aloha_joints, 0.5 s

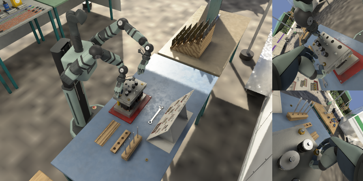R joints 139 -13 38 105 65 -46 93, 419 -132 196, 0 0 -100, -13 -99 0, 14, tips 13 21 90, 14 59 92, 6 37 60, -9 34 54. L joints 132 18 35 79 0 -62 -89, 522 70 281, 0 0 -100, 21 98 0, 15, tips 14 -20 91, 14 -58 91, 5 -37 63, -8 -34 55. Torso joints 722. Base. Camera 885 -1115 1428, -22 64 -74, 95 31 -1
[2.297, 0.320, 0.613, 1.384, 0.000, -1.074, -1.552, 0.18, 0.014, -0.020, 0.091, 0.014, -0.058, 0.091, 0.005, -0.037, 0.063, -0.008, -0.034, 0.055, 2.429, -0.230, 0.665, 1.827, 1.132, -0.805, 1.631, 0.18, 0.013, 0.021, 0.090, 0.014, 0.059, 0.092, 0.006, 0.037, 0.060, -0.009, 0.034, 0.054, 0.722, 0.000, 0.000, 0.000]

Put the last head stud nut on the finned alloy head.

[2.298, 0.321, 0.613, 1.386, 0.000, -1.073, -1.552, 0.18, 0.014, -0.020, 0.090, 0.014, -0.058, 0.092, 0.005, -0.037, 0.063, -0.008, -0.034, 0.055, 2.493, -0.226, 0.668, 1.825, 1.150, -0.855, 1.579, 0.18, 0.014, 0.021, 0.090, 0.014, 0.059, 0.092, 0.006, 0.037, 0.062, -0.009, 0.034, 0.055, 0.722, 0.000, 0.000, 0.000]
